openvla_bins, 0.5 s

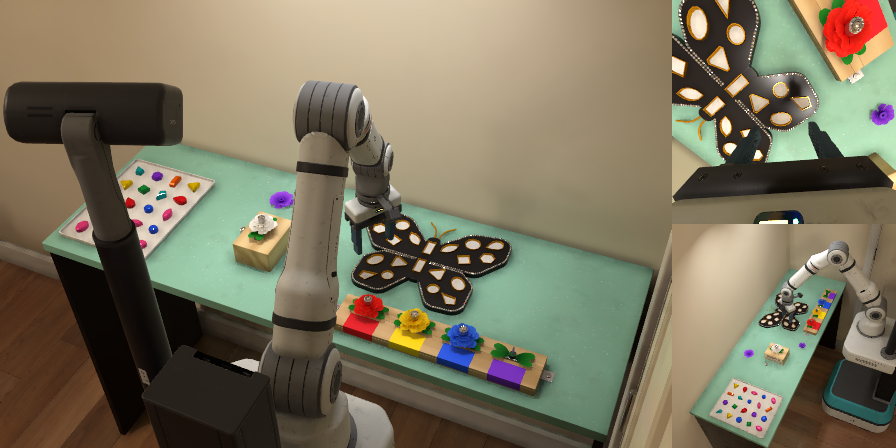R 80 36 1751, 4 73 68, -86 38 -35, 69. Base. Camera 1267, -5 -75 -66

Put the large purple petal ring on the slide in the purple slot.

63 86 187 128 159 153 159 128 128 128
